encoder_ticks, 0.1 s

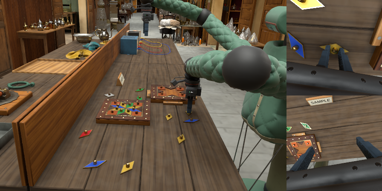R joints 146 61 -124 99 -64 102 -147, 686 -470 1131, 0 0 -100, 0 -100 0, 110. L joints 113 36 -106 135 -79 76 -101, 505 44 839, 0 0 -100, -26 -96 0, 22. Torso joints 450. Base. Camera 812 1147 1318, -7 -93 -35, -100 7 3
3704,2744,632,3174,1322,3207,372,110,3330,2461,839,3579,1149,2909,901,22,450,0,0,2048

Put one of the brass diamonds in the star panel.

3703,2744,632,3173,1322,3207,372,110,3330,2460,839,3578,1149,2910,900,0,450,0,0,2048
